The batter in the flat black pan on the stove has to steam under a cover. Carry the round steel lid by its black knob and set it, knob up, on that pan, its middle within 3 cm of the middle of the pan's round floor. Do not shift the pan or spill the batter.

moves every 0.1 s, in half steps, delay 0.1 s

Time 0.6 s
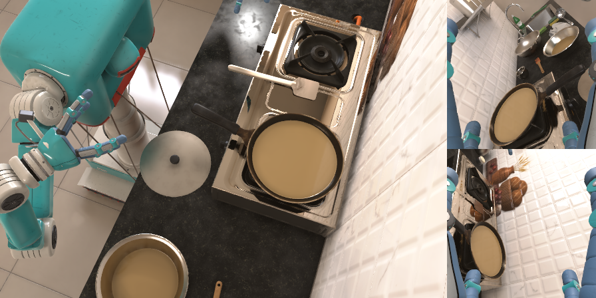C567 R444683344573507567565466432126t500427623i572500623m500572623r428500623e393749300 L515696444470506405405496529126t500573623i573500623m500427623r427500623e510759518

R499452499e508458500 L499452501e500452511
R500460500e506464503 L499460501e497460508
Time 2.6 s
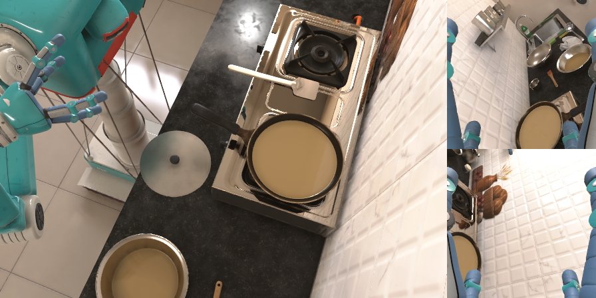C567 R445646344574507567565466432126t500427623i572500623m500572623r428500623e398713302 L515659444470507405404496529126t500573623i573500623m500427623r427500623e508718526

hold
R501508501503500503500t500502500i498500500m500498500r502500500
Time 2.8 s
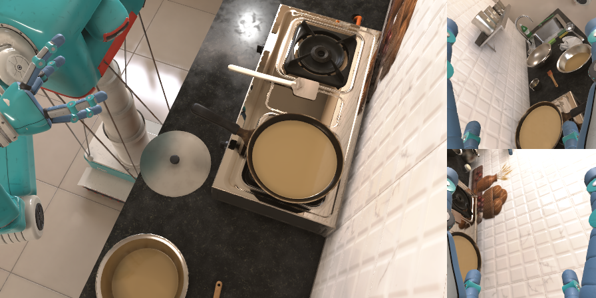C567 R444646344574507567565466432126t500427623i572500623m500572623r428500623e398713301 L515659444470507405404496529126t500573623i573500623m500427623r427500623e508718526

R504524501503500506500t500511500i489500500m500489500r511500500
R506546503504500510500t500512500i488500500m500488500r512500500
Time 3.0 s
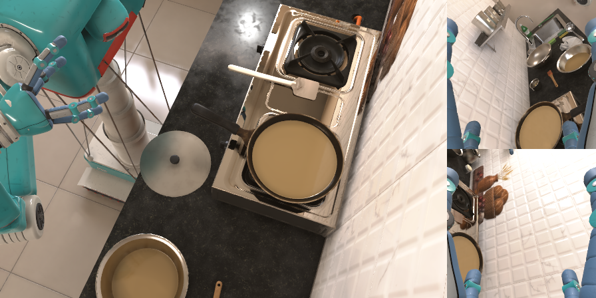C567 R445649344573508567566469432123t500431624i568500624m500568624r432500624e398716302 L515659444470507405404496529126t500573623i573500623m500427623r427500623e508718526

R510566504507502516500t500510499i489500499m500490499r510500499
R513582504508502520500t500507499i490500499m500490499r510500499
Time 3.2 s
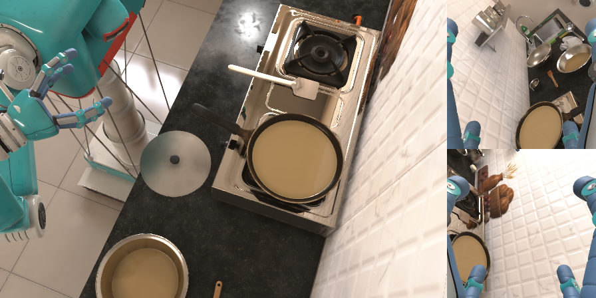C567 R446656345573510567567474431107t500440623i560500623m500560623r440500623e396722304 L515659444470507405404496529126t500573623i573500623m500427623r427500623e508718526

R514592506511502523500t500506500i489500500m500489500r511500500
R514598506511502523500t500505500i488500500m500488500r512500500
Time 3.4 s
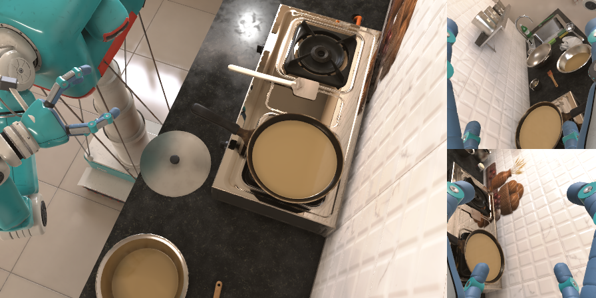C567 R448667345573514567569483429097t500444623i554500623m500554623r446500623e393729308 L515659444470507405404496529126t500573623i573500623m500427623r427500623e508718526

R514600506510504524500t500506500i488500500m500488500r512500500
R515598507510504524500t500507500i488500500m500488500r512500500
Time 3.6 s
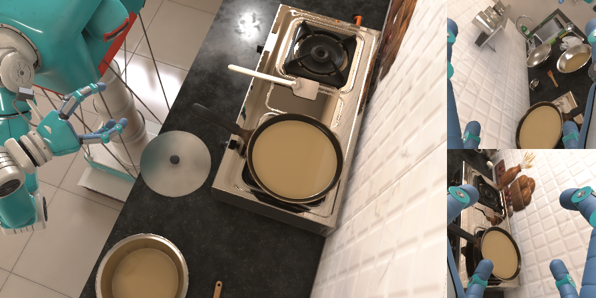C567 R450678346572518567569492428087t500447623i547500623m500547623r453500623e389737313 L515659444470507405404496529126t500573623i573500623m500427623r427500623e508718526

R514598509510504524500t500508500i488500500m500488500r512500500
R514598509510506524500t500509500i495500500m500495500r505500500
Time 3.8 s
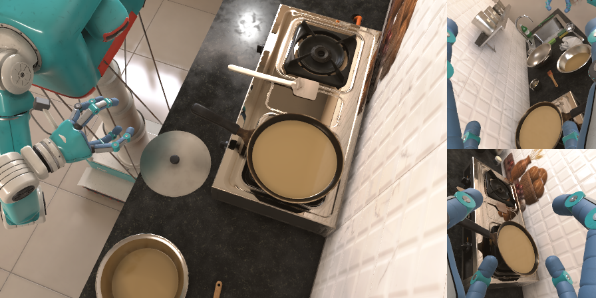C567 R452689347571521567568501427075t500452623i540500623m500540623r460500623e385743319 L515659444470507405404496529126t500573623i573500623m500427623r427500623e508718526

R514598509510508524500t500509500i495500500m500495500r505500500
R513598510510508524500t500511500m500497500r503500500
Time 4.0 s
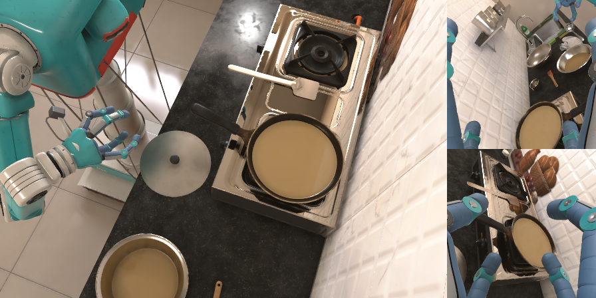C567 R453700348571525565565510425067t500457623i537500623m500538623r462500623e381749325 L515659444470507405404496529126t500573623i573500623m500427623r427500623e508718526

R511598511510510524500t500505499i489500498m500489498r511500498
R510598513510512524500t500502500i499500500m500498500r502500500 L499498501
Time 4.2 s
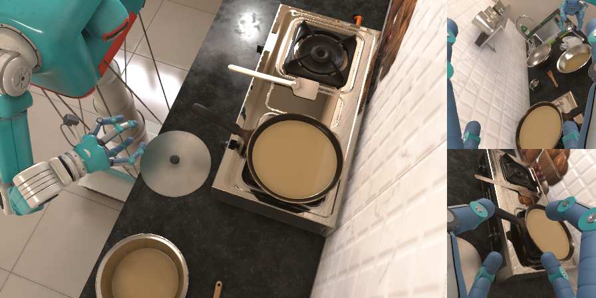C567 R455711349571529564561519423058t500463623i534500623m500534623r466500623e376753331 L515659444470507405404496529126t500573623i573500623m500427623r427500623e508718526

R510598516508512526500t500505499i493500498m500493498r507500498
R510596516508514526500t500502501i503500501m500503501r497500501
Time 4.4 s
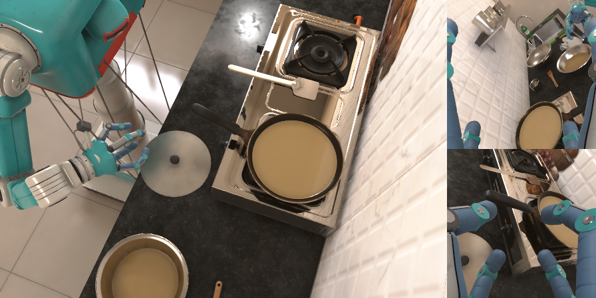C567 R456722350571534562556527421054t500464623i532500622m500532622r469500622e372756337 L515659444470507405404496529126t500573623i573500623m500427623r427500623e508718526

R508598517508516526500
R507598521508518526500i504500501e469522563
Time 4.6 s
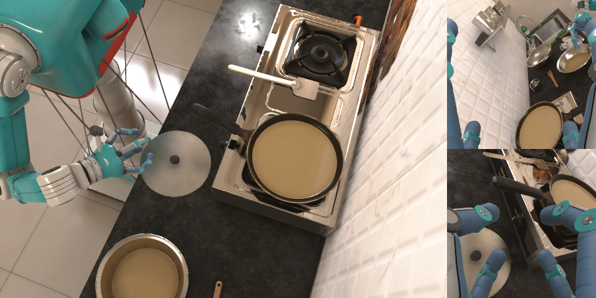C567 R457733352571538559548535419054t500465623i533500623m500533623r467500623e368758343 L515659444470507405404496529126t500573623i573500623m500427623r427500623e508718526

R505596526508520526500e472520566
R504594527508522526500e472516566
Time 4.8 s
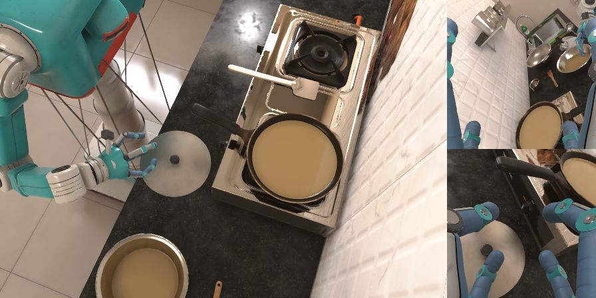C567 R458744355572543555538541417056t500465624i534500623m500534623r466500623e365761350 L515659444470507405404496529126t500573623i573500623m500427623r427500623e508718526

R502592528507524527500r499500500e475512566
R504590530507526524500e478510569
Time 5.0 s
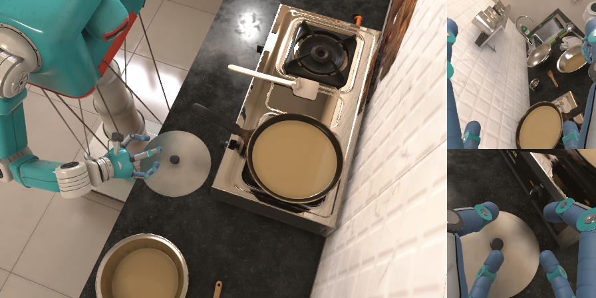C567 R459755358572549550526547416056t500465624i534500623m500534623r466500623e362762358 L515659444470507405404496529126t500573623i573500623m500427623r427500623e508718526

R502588531507526524500e481508569
R502586531508526523500e488506571
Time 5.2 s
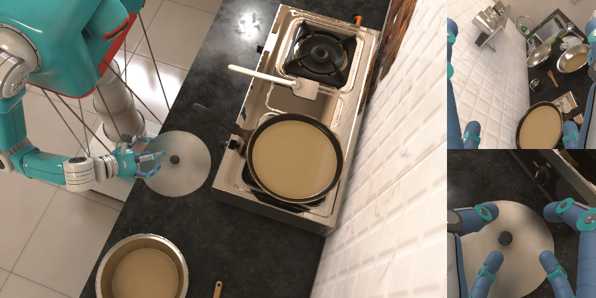C567 R459765361572554544514551415056t500465624i534500623m500534623r465500623e360763365 L515659444470507405404496529126t500573623i573500623m500427623r427500623e508718526

R504582530505524520500e493504568
R507572527504518516500e501504555
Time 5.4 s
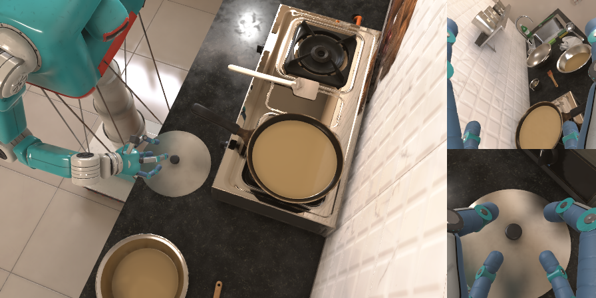C567 R460774364571558539502554416056t500465624i534500623m500534623r465500623e359764373 L515659444470507405404496529126t500573623i573500623m500427623r427500623e508718526

R510556521503514511500
R510538513501508507500
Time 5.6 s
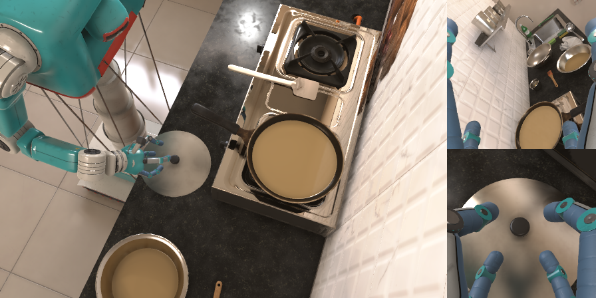C567 R461781366571561536495555417056t500465624i534500623m500534623r465500623e359764378 L515659444470507405404496529126t500573623i573500623m500427623r427500623e508718526

R507522507
R503510503
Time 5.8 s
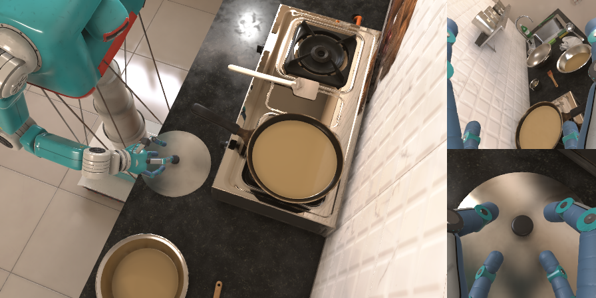C567 R462784367570562535493555417056t500465624i534500623m500534623r465500623e360764378 L515659444470507405404496529126t500573623i573500623m500427623r427500623e508718526

hold
hold
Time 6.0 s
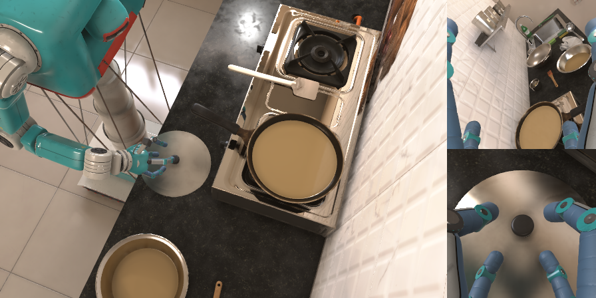C567 R462784367570562535493555417056t500465624i534500623m500534623r465500623e360764379 L515659444470507405404496529126t500573623i573500623m500427623r427500623e508718526

hold
hold
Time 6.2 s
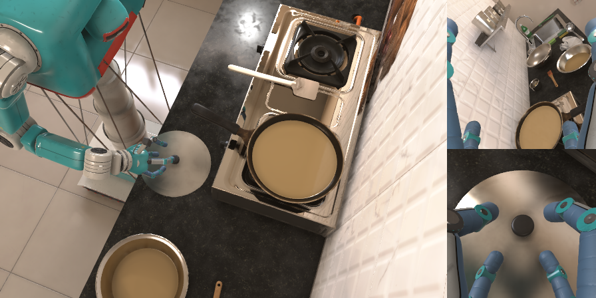C567 R462784367570562535493555417056t500465624i534500623m500534623r465500623e360764379 L515659444470507405404496529126t500573623i573500623m500427623r427500623e508718526

hold
R500494500500502500500
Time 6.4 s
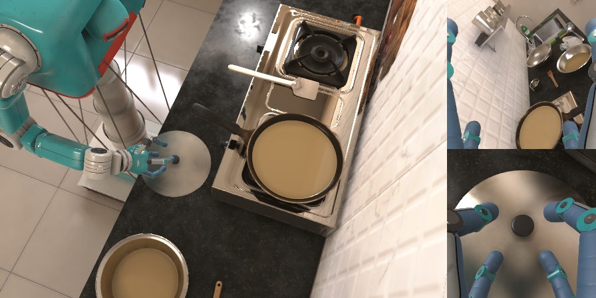C567 R462784367570562535493555417056t500465624i534500623m500534623r465500623e360764379 L515659444470507405404496529126t500573623i573500623m500427623r427500623e508718526

hold
hold
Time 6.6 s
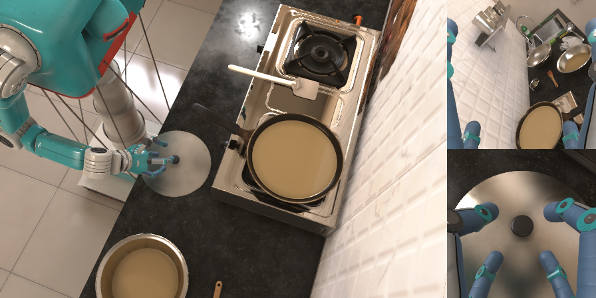C567 R462784367571562535492555417056t500465624i534500623m500534623r465500623e360764379 L515659444470507405404496529126t500573623i573500623m500427623r427500623e508718526

hold
R503508503
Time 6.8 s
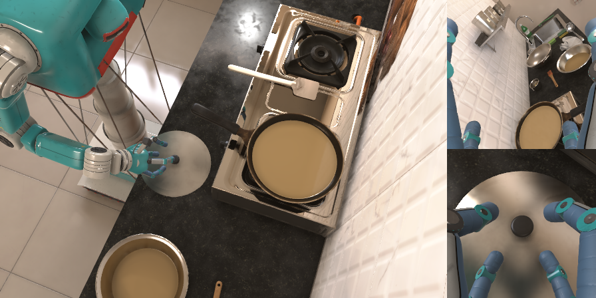C567 R462784367571562535492555417056t500465624i534500623m500534623r465500623e360764379 L515659444470507405404496529126t500573623i573500623m500427623r427500623e508718526

R510520504501498501500
R515530507
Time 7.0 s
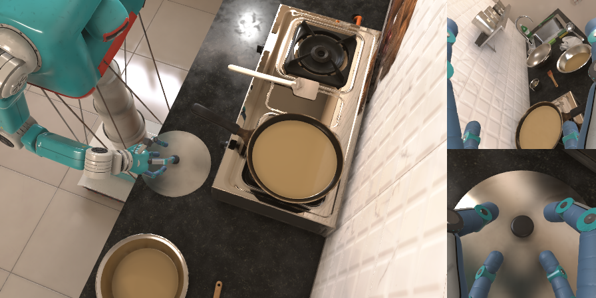C567 R463786368570562535493556417056t500465624i534500623m500534623r465500623e361764379 L515659444470507405404496529126t500573623i573500623m500427623r427500623e508718526

R518532507
R518528510e515504513
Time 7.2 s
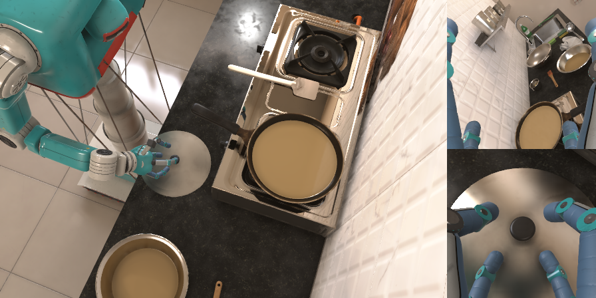C567 R465790368570562536493556417056t500465624i534500623m500534623r465500623e362765379 L515659444470507405404496529126t500573623i573500623m500427623r427500623e508718526

R517520509
R514512509
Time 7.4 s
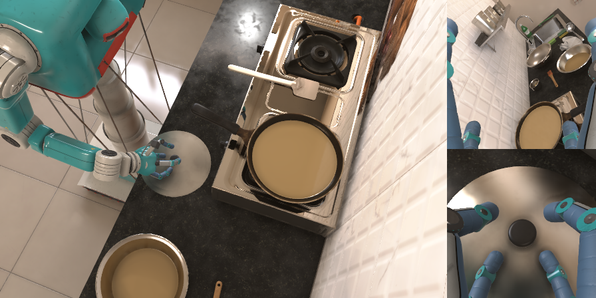C567 R467793369570562536493556417056t500465624i534500623m500534623r465500623e364765380 L515659444470507405404496529126t500573623i573500623m500427623r427500623e508718526

R510506507
hold
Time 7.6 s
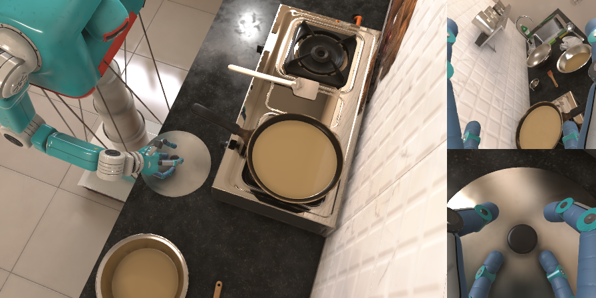C567 R469794370570562536493556417056t500465624i534500623m500534623r465500623e365766380 L515659444470507405404496529126t500573623i573500623m500427623r427500623e508718526

R500498500
hold
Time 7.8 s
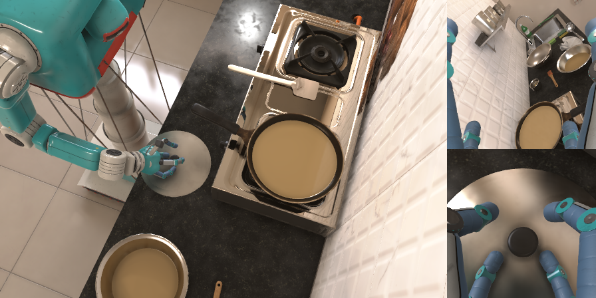C567 R469794370570562536493556417056t500465624i534500623m500534623r465500623e365766380 L515659444470507405404496529126t500573623i573500623m500427623r427500623e508718526

hold
R499500499501500499500t500506500i495500500m500495500r505500500
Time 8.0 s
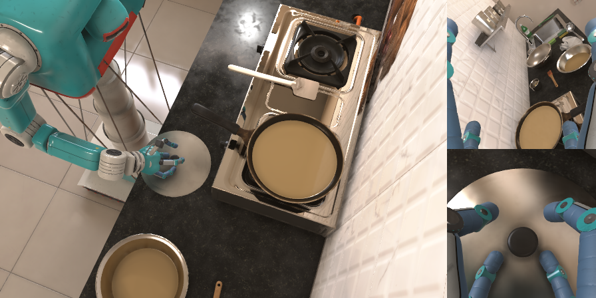C567 R469794370570562536493556417056t500465624i534500623m500534623r465500623e365766380 L515659444470507405404496529126t500573623i573500623m500427623r427500623e508718526

R499502499501500496500
R500504500501502496500t500506500i495500500m500495500r505500500
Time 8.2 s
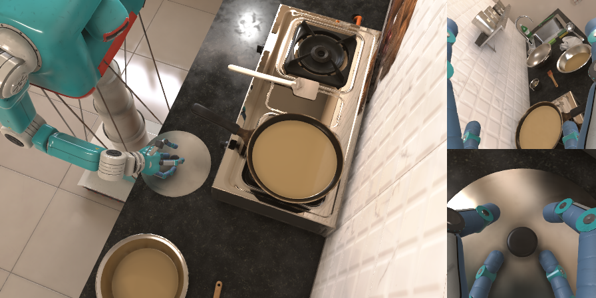C567 R469794370571561536494556418048t500469624i531500623m500531623r468500623e365766380 L515659444470507405404496529126t500573623i573500623m500427623r427500623e508718526

R500502500501502496500t500506500i495500500m500494500r505500500
R500502500t500506500i495500500m500495500r505500500
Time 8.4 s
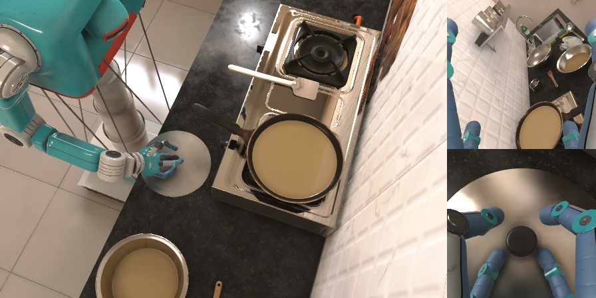C567 R469795370572559536494557418043t500472624i529500623m500529623r471500623e365765381 L515659444470507405404496529126t500573623i573500623m500427623r427500623e508718526

Rt500506500i495500500m500494500r505500500
R499502501t500506500i495500500m500494500r506500500
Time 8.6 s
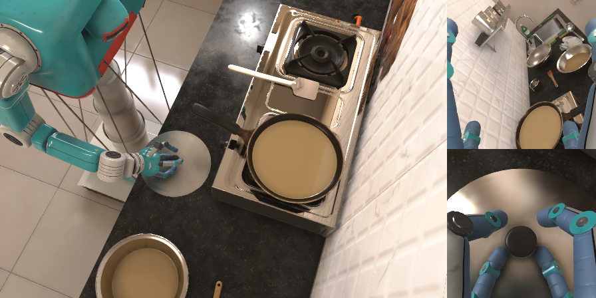C567 R469795370572559536494557418035t500476624i526500623m500525623r474500623e364765381 L515659444470507405404496529126t500573623i573500623m500427623r427500623e508718526

R499502501t500506500i495500500m500494500r506500500
R500502500t500506500i495500500m500494500r506500500
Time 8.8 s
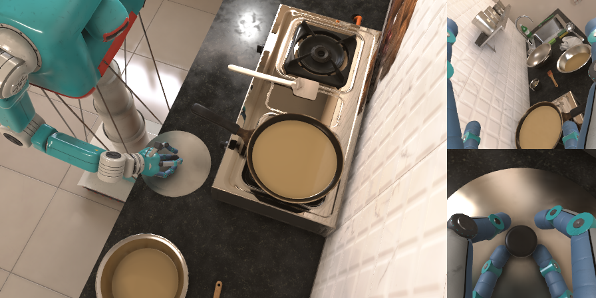C567 R469796370572559536494557418028t500480624i523500623m500522624r477500623e364765381 L515659444470507405404496529126t500573623i573500623m500427623r427500623e508718526

R500502500t500506500i495500500m500494500r506500500
R500502500t500506500i495500500m500494500r506500500
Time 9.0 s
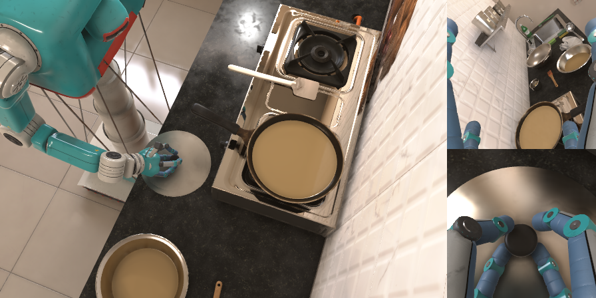C567 R469796370572559536494557418022t500484624i520500623m500519624r480500624e364765381 L515659444470507405404496529126t500573623i573500623m500427623r427500623e508718526

Rt500506500i495500500m500498500r501500500
R500500500t500501499i495500500m500499499
